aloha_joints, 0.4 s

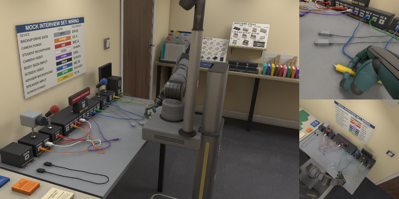R joints 90 58 25 104 20 52 -95, 268 -209 -2, -18 52 -84, 95 32 0, 2, tips 14 28 90, 16 47 91, 5 37 57. Torso joints 578. Base. Camera -293 1427 806, 31 -88 -36, -94 -34 4
[1.577, 1.019, 0.440, 1.818, 0.357, 0.912, -1.656, 0.02, 0.014, 0.028, 0.090, 0.016, 0.047, 0.091, 0.005, 0.037, 0.057, 0.578, 0.000, 0.000, 0.000]

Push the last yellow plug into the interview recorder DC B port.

[1.573, 0.992, 0.451, 1.829, 0.365, 0.919, -1.641, 0.00, 0.015, 0.035, 0.087, 0.017, 0.040, 0.088, 0.006, 0.037, 0.054, 0.578, 0.000, 0.000, 0.000]
